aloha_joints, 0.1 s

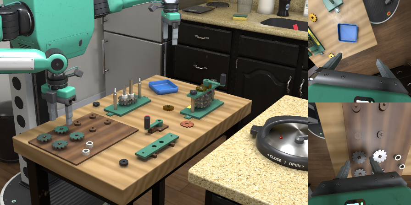R joints 84 71 -92 127 -97 84 -41, 447 -324 59, 1 1 -100, 99 13 1, 61. L joints 106 72 -92 127 -78 96 -69, 436 329 203, 1 -1 -100, -82 58 -2, 110. Torso joints 621. Base. Camera 1488 -1197 699, -55 74 -40, 80 60 1
[1.858, 1.252, -1.613, 2.219, -1.368, 1.683, -1.206, 1.00, 1.464, 1.233, -1.609, 2.210, -1.690, 1.469, -0.713, 0.56, 0.621, 0.000, 0.000, 0.000]

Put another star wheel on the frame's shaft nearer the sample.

[1.860, 1.251, -1.612, 2.218, -1.365, 1.686, -1.206, 1.00, 1.475, 1.227, -1.661, 2.207, -1.711, 1.435, -0.706, 0.56, 0.620, 0.000, 0.000, 0.000]
